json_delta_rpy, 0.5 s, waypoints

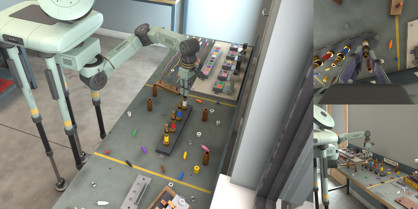R 698 110 997, 0 0 -100, 29 96 0, 17. Base. Camera 1010 -986 1854, -30 70 -64, 92 40 0

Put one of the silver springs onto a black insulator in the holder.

{"arm": {"position": {"x": 0.0, "y": -0.1, "z": -4.8}, "rotation": {"roll": 0.1, "pitch": -0.3, "yaw": 0.0}, "grip": 0.10}, "base": {"forward": -0.1, "left": 0.2, "turn_left": 0.0}}
